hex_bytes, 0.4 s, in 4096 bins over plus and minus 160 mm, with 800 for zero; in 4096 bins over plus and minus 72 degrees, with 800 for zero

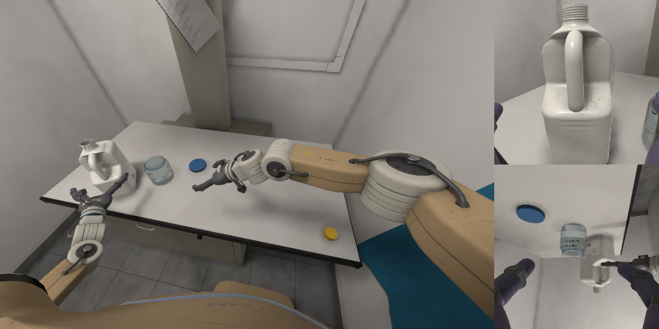R -142 444 364, -69 62 38, -49 0 -87, 92, tips 0 -55 146, 0 54 147. L -572 516 394, -44 5 90, 90 0 44, 126, tips 0 87 138, 0 -87 138. Camera 1473, 0 73 69, 100 0 0

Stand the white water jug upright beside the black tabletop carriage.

done
